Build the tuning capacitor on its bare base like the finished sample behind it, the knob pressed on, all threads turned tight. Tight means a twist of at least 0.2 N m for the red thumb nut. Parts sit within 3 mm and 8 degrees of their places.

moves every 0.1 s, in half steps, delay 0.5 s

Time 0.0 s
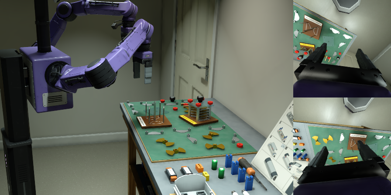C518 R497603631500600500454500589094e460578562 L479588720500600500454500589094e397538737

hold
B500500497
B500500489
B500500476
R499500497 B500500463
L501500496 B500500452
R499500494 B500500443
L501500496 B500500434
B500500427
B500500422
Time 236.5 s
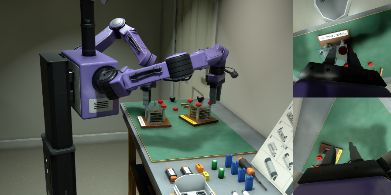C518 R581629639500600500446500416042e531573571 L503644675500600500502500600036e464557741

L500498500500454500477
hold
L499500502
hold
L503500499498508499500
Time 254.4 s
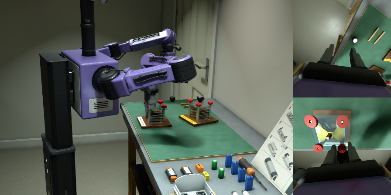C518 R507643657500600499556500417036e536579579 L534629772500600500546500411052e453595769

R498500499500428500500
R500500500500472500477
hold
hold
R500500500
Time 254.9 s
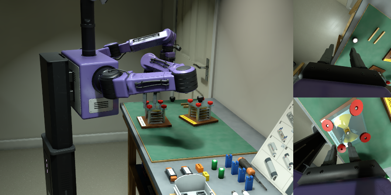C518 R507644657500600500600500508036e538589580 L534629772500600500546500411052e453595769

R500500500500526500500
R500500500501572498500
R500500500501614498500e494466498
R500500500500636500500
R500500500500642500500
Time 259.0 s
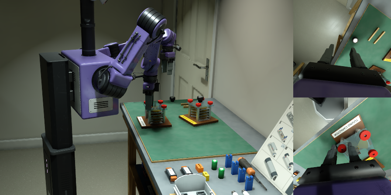C518 R506644657500600500504500600036e508538590 L534629773500600500546500411052e453595769

R500500500500362500500
R500500500500362500500e543560483
R500500500501360498500
R500500500500362500500e535556487
R500500500500362500500
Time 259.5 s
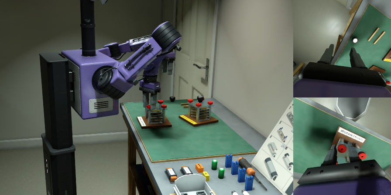C518 R506644657500600500415500553036e521551584 L534629772500600500546500411052e453595769

R500500500500362500500
R500500500500360500500e524552492
R500500500500360500500
R498500499500362500500
R500500500500362500500e518548498
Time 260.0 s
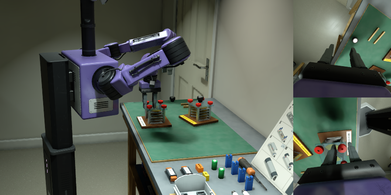C518 R507644657500600500412500453036e530563581 L534629772500600500546500411052e453595769

R500500500500362500500
R500500500500360500500
R500502500500360500500e515548496
R500502500500360500500
R500500500500362500500
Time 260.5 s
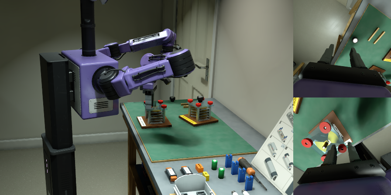C518 R506644657500600500497500400036e534573579 L534629772500600500546500411052e453595769

R500500500500362500500e510546499
R498500499500362500500
R498500499500360500500
R500500500500368500500e506546502
R500500500500408500500
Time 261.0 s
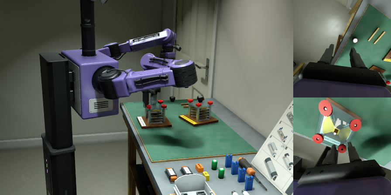C518 R507644657500600500586500449036e537583579 L534629772500600500546500411052e453595769

R500500500500454500477
R500500500500486500500
hold
hold
R500500500500508500500
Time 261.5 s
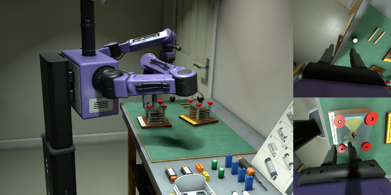C518 R507644657500600500590500543036e539593580 L534629772500600500546500411052e453595769

R500500500500548500500
R500500500500594500500
R500500500500626500500e495460497
R500500500500636500500
R500500500500638500500
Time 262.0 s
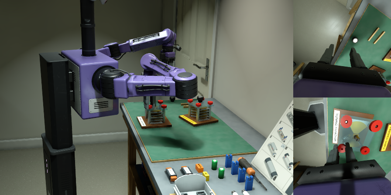C518 R506644657500600500588500548023e539594580 L534629772500600500546500411052e453595769

R500500500500640500500e490456501
R500500500500640500500
R502500501500640500500e489460502
R502500501500638500500
R502500501500640500500e486456503
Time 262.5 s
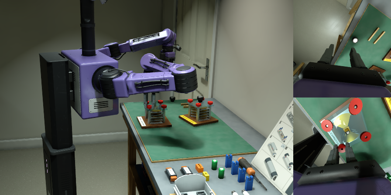C518 R506644657500600500594500466023e538585579 L534629772500600500546500411052e453595769

R502500501500640500500
R500500500500640500500e482454505
R500500500500638500500
R500500500500638500500e479454506
R500500500500638500500
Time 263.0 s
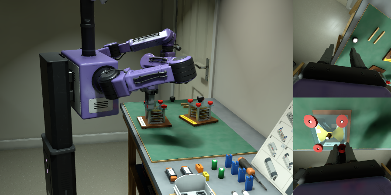C518 R506644657500600500516500401023e535575579 L534629772500600500546500411052e453595769

R500500500500640500500e476452508
R500500500500640500500
R500500500500640500500e471448512
R500500500500640500500
R500500500500640500500e461446515
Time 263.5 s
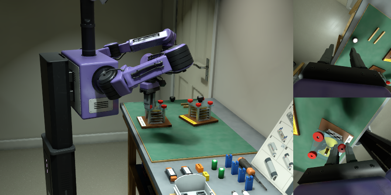C518 R506644657500600500422500437023e531565580 L534629772500600500546500411052e453595769

R500500500500638500500
R500500500500638500500e452446521
R500500500500638500500
R498500499500640500500e442444529
R498500499500640500500
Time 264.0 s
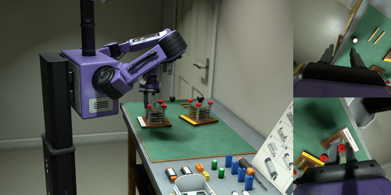C518 R507644657500600500407500538023e523553583 L534629772500600500546500411052e453595769

R500500500500632500500e437452533
R500500500500592500500
R500500500500546500500
hold
hold
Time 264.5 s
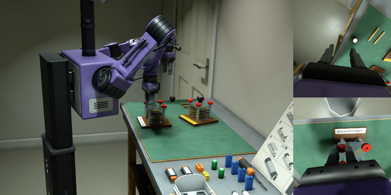C518 R507644657500600500487500599023e511540589 L534629772500600500546500411052e453595769

R500500500500500500500
R500500500500500500513
hold
hold
hold
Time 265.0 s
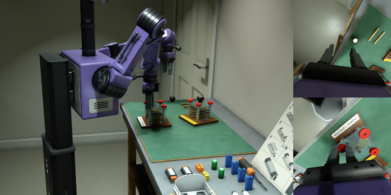C518 R507644657500600500528500596023e505536592 L534629772500600500546500411052e453595769

R500500500500492500500
R498500499500452500500
R500500500500408500500e550536476
R500500500500374500500
R500500500500364500500e567558468
R500500500500362500500
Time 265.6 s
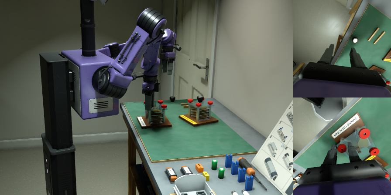C518 R507644657500600500527500596036e506536592 L534629772500600500546500411052e453595769

R500500500500362500500e557562476
R500500500500360500500
R500500500500360500500e547560481
R500500500500362500500
R500500500500362500500e538558487
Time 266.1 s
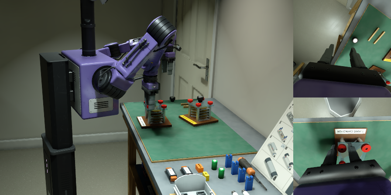C518 R506644657500600500445500584036e517546586 L534629772500600500546500411052e453595769

R500500500500362500500
R500502500500360500500e531556489
R500502500500362500500
R500500500500362500500e523552494
R500500500500362500500
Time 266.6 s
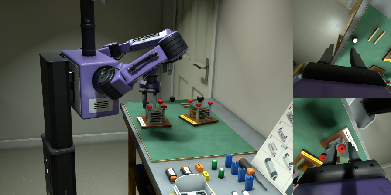C518 R507644657500600500400500493036e527558581 L534629772500600500546500411052e453595769

R500500500500360500500e521550494
R500500500500360500500
R500500500500360500500e517548497
R500500500500362500500
R500500500500362500500e514548497
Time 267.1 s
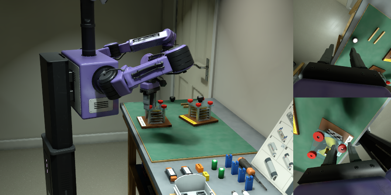C518 R507644657500600500457500410036e533570580 L534629772500600500546500411052e453595769

R500500500502362501500
R498500499502360501500
R498500499500360500500e510546499
R500500500500360500500
R500500500500362500500
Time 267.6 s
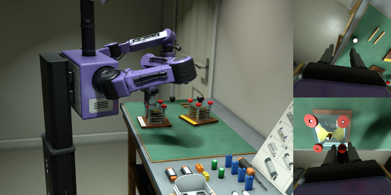C518 R507644657500600499557499418036e536580579 L534629772500600500546500411052e453595769

R500500500500370500500e506544502
R500500500500408500500
R500502500500452500477
hold
hold
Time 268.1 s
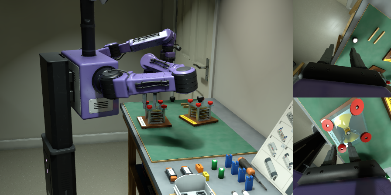C518 R507644657500600500600500510036e538590580 L534629772500600500546500411052e453595769

R500500500
R500500500500510500500
R500500500500548500500
R500500500500592500500
R500500500501626498500e495462497
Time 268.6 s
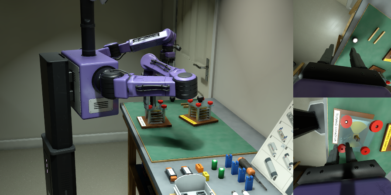C518 R506644657500600500587500549023e539594580 L534629772500600500546500411052e453595769

R500500500501636498500
R500500500500638500500
R500500500500638500500e490454501
R500500500498640499500
R500500500498640499500e491460503
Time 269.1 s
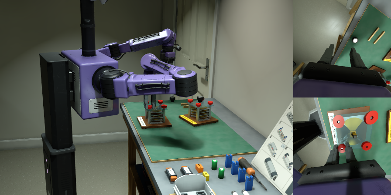C518 R506644657500600500600500507023e538589579 L534629772500600500546500411052e453595769

R500500500498640499500
R500500500498640499500
R500500500500640500500e484454506
R500500500500640500500
R500500500500638500500
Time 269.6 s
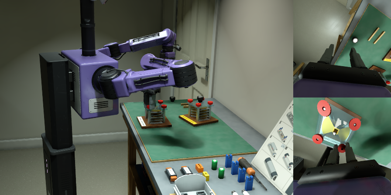C518 R506644657500600500555500417023e536580579 L534629772500600500546500411052e453595769

R500500500500638500500e480452508
R500500500500638500500
R500500500500640500500e477454509
R500500500500640500500
R500500500500640500500
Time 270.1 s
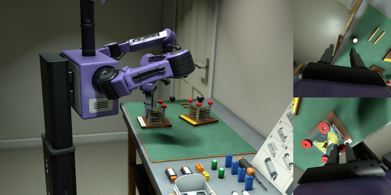C518 R506644657500600500454500411023e533569580 L534629772500600500546500411052e453595769

R500500500500638500500e464446514
R500500500500638500500
R500500500500640500500e459448518
R500500500500640500500
R500500500500640500500e450444524
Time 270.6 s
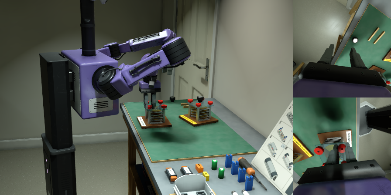C518 R506644657500600500400500496023e527558582 L534629772500600500546500411052e453595769

R500500500500638500500
R500500500500638500500e440446532
R500500500500632500500
R500500500500592500500
R500500500500548500500
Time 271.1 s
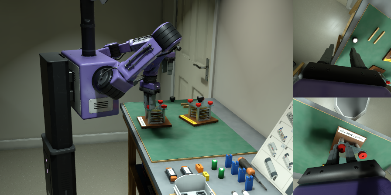C518 R507644657500600500448500585023e517546586 L534629772500600500546500411052e453595769

hold
hold
hold
R500500500500498500513
hold
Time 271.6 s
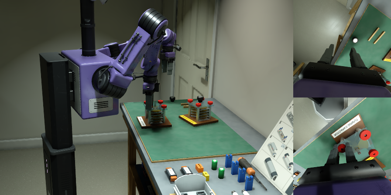C518 R507644657500600500527500596023e506536592 L534629772500600500546500411052e453595769

hold
hold
R500500500500492500500
R500500500500454500500e529520486
R500500500500408500500
R500500500500374500500e565554467
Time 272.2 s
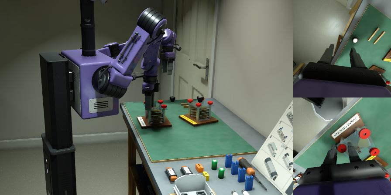C518 R507644657500600500528500596036e506536592 L534629772500600500546500411052e453595769

R501500498500364500500
R500500500500362500500e560562471
R500500500500362500500
R499500502500360500500e550560478
R500500500500362500500
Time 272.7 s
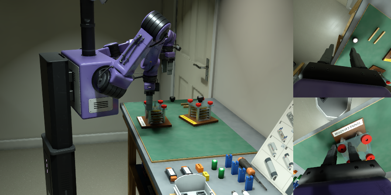C518 R506644657500600500484500599036e513541588 L534629773500600500546500411052e453595769

R500500500500362500500e542558484
R500502500500362500500
R498502499500360500500e533558491
R500500500500360500500
R500500500500362500500e526554491
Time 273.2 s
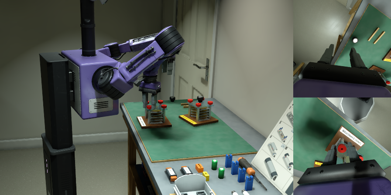C518 R506644657500600500406500535036e524554583 L534629772500600500546500411052e453595769

R500500500500362500500
R500500500500362500500e521550497
R500500500500360500500
R500500500500360500500e519548493
R500500500500360500500
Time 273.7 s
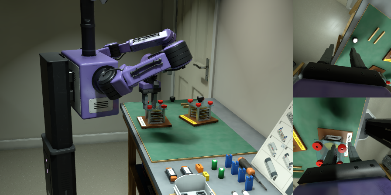C518 R507644657500600500424500435036e531566580 L534629772500600500546500411052e453595769

R500500500500362500500e516550498
R500500500500362500500
R500500500502362501500
R500500500500362500500e510542499
R498500499500360500500
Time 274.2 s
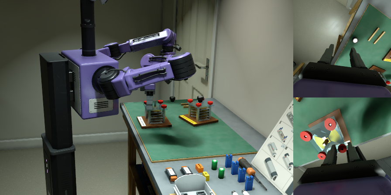C518 R507644657500600500519500402036e535576579 L534629772500600500546500411052e453595769

R498500499500360500500e509548501
R500500500500360500500
R500500500500370500500
R500502500500408500500
R500500500500452500477
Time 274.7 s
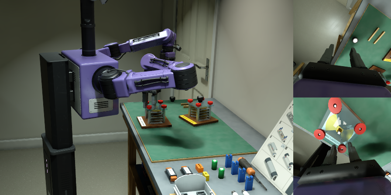C518 R507644657500600499595500468036e538586580 L534629772500600500546500411052e453595769

R500500500
hold
hold
R500500500500510500500e500502500
R500500500500550500500e499492497
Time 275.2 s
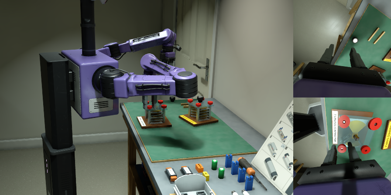C518 R506644657500600500588500548023e539593580 L534629772500600500546500411052e453595769

R500500500500596500500
R500500500500630500500
R500500500500640500500e493454496
R500500500500642500500
R500500500500644500500e491460499
R500500500500644500500
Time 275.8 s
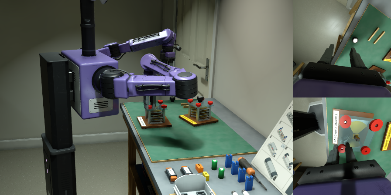C518 R506644657500600500594500535023e539592580 L534629772500600500546500411052e453595769

R500500500498644499500e490456501
R500500500498644499500
R500500500498644499500e488454504
R500500500498644499500
R500500500500642500500e483456508
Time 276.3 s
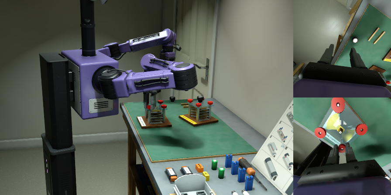C518 R506644657499600500576500435023e537582579 L534629772500600500546500411052e453595769

R500500500500642500500
R500500500500638500500
R500500500500618500500e481458507
R500500500500596500500
R500502500500578500500
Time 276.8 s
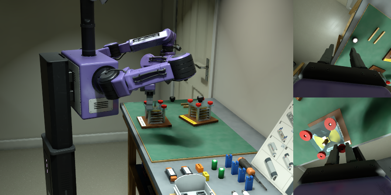C518 R506644657500600500478500403023e534572579 L534629772500600500546500411052e453595769

R500502500499570502500
R500504500500568500500e488478507
R500506500500568500500
R500508500500568500500
R500508500500568500500e486478510
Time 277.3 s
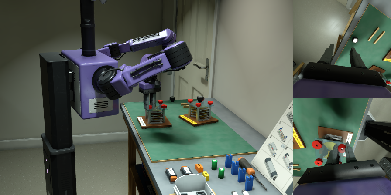C518 R506644657500600500409500458023e529563581 L534629772500600500546500411052e453595769

R500508500500570500500e486478510
R500508500499566502500
R500508500499546502500
R500508500499524502500
hold
